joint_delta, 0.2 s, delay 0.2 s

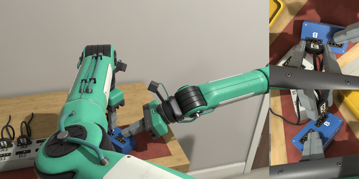R joints 37 52 -61 116 -157 37 -142, 602 -163 51, 72 47 -51, 56 -83 3, 0. L joints 76 -8 -80 52 75 -87 138, 658 -149 79, -1 -7 -100, -98 19 -1, 34. Torso joints 557. Camera 246 369 567, 45 -74 -50, -85 -52 0

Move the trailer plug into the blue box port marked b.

R507490478476523517486500 L498496500488499503493466 T498
